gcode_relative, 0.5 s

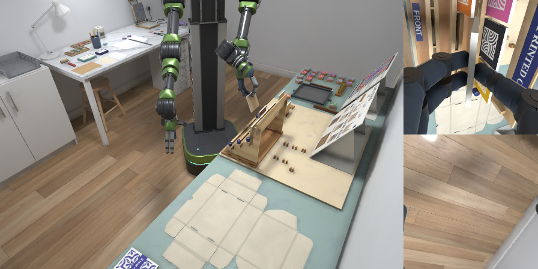R 692 -327 41, 19 -3 -98, 96 -22 19, 126, tips 0 -75 146, 12 74 147, -12 74 147. L 688 63 276, 31 24 -92, 64 66 39, 1, tips 0 10 145, 12 -9 146, -12 -8 147. Base. Camera 1759 -322 914, -78 11 -61, 16 99 -3

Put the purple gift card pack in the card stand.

T1 G91 G1 X0.3 Y-0.1 Z-0.2
T2 G91 G1 X6.5 Y-1.0 Z-68.9 A0.5 B-0.7 C0.2 S0.0
